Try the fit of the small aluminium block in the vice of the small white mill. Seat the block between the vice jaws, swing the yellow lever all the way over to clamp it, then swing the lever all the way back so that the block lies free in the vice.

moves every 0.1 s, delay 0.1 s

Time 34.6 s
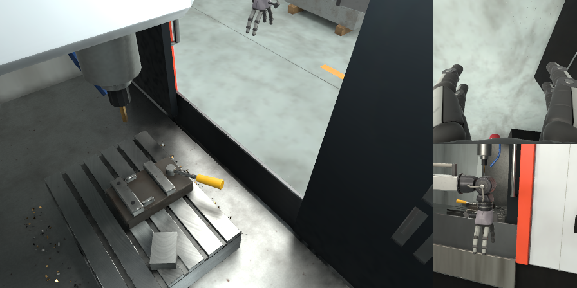C545 R559676622500600500437500422126t518426647i518574647m482574647r482426647e577615605

hold
R500500493
R500500482501501502500
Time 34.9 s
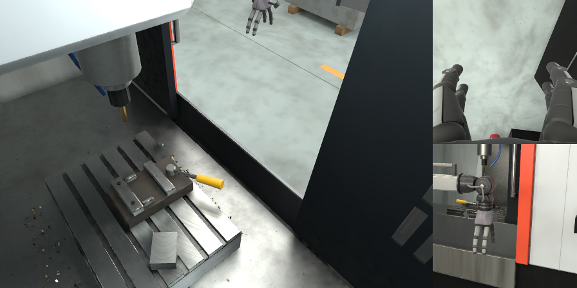C545 R559676621500600500437500422126t518426647i518574647m482574647r482426647e577615604

R499500467503503503500
R499499454503504504500
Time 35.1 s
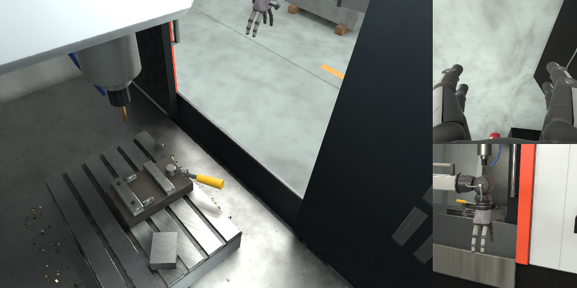C545 R558676614498600502435500424126t518426647i518574647m482574647r482426647e579615597

R496499445504505506500
R493498440505506509500
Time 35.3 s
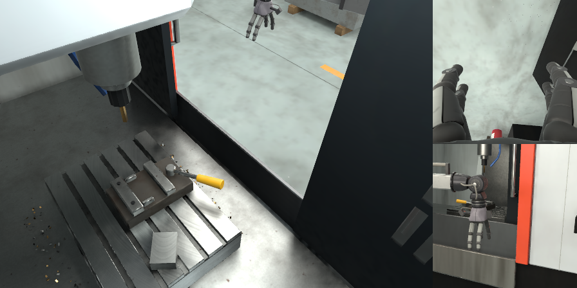C545 R557676603494600505433499426126t518426647i518574647m482574647r482426647e581615584

R490497439505508511500
R487496441504509512500
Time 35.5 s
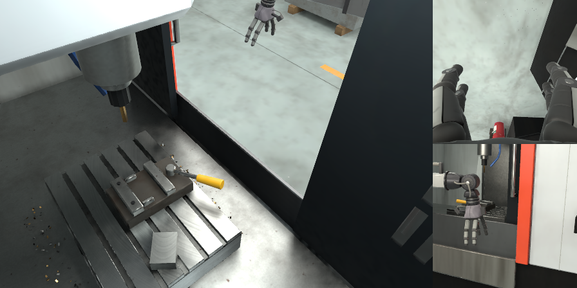C545 R555675590486599510429497430126t518426647i518574647m482574647r482426647e584615570

R484495441503509513500
R482493441502509514500
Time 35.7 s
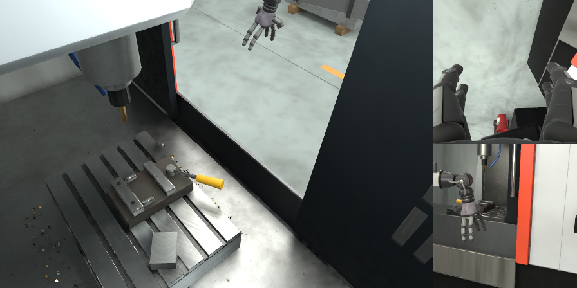C545 R552674577478597513425492435126t518426647i518574647m482574647r482426647e587615556

R481492442501509515500
R480490444499510515500
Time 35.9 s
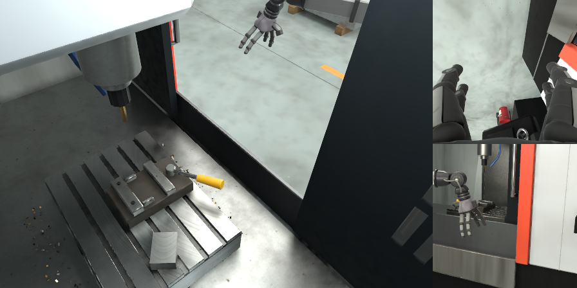C545 R547672564469594516421484440126t518426647i518574647m482574647r482426647e589615543

R479489445498510515500
R479488445497509515500
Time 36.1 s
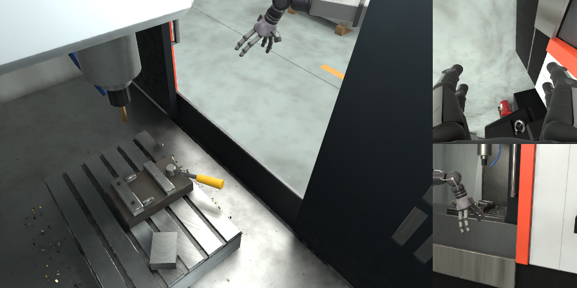C545 R542670552460590518419475447126t518426647i518574647m482574647r482426647e590615531

R480488445495509516500
R480487444493509516500
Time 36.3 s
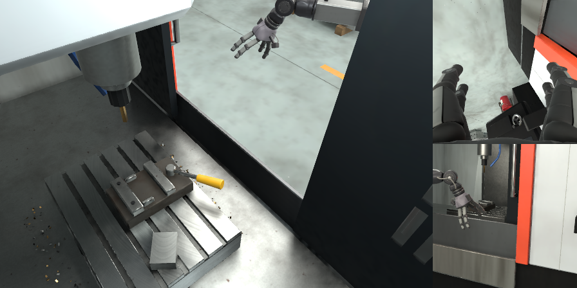C545 R538667540451585518419463453126t518426647i518574647m482574647r482426647e591615520

R481487445492508515500
R481487445491508514500
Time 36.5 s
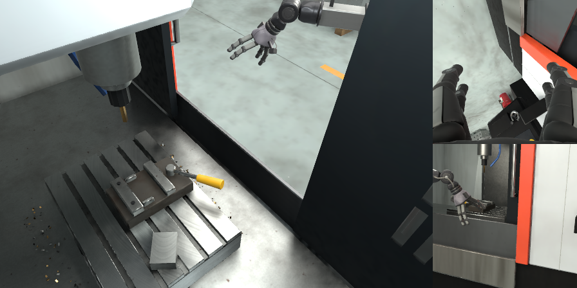C545 R534665531445581517421455459126t518426647i518574647m482574647r482426647e592615515

R482487444489508513500
R483487444488507512500
